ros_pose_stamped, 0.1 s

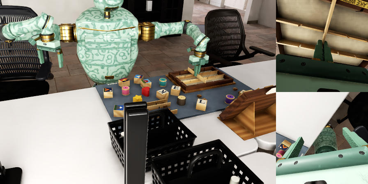R 397 -303 195, 1 -1 -100, -51 -86 0, 110. L 324 533 60, 1 0 -100, -22 98 0, 3. Base. Camera 1599 -49 681, -86 15 -49, 15 99 3
right_pose: {position: {x: 0.3967, y: -0.3033, z: 0.1951}, orientation: {x: 0.964, y: -0.266, z: 0.005, w: 0.002}}
right_gripper: {position: 0.1100}
left_pose: {position: {x: 0.3244, y: 0.5327, z: 0.0601}, orientation: {x: -0.111, y: 0.994, z: 0.001, w: 0.003}}
left_gripper: {position: 0.0031}
base: {forward: 0.0000, left: 0.0000, turn_left: 0.000}

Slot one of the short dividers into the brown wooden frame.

right_pose: {position: {x: 0.3969, y: -0.3035, z: 0.1949}, orientation: {x: 0.964, y: -0.266, z: 0.004, w: 0.002}}
left_pose: {position: {x: 0.3242, y: 0.5322, z: 0.0550}, orientation: {x: -0.111, y: 0.994, z: -0.001, w: 0.001}}
left_gripper: {position: 0.0001}
base: {forward: 0.0002, left: -0.0002, turn_left: 0.000}
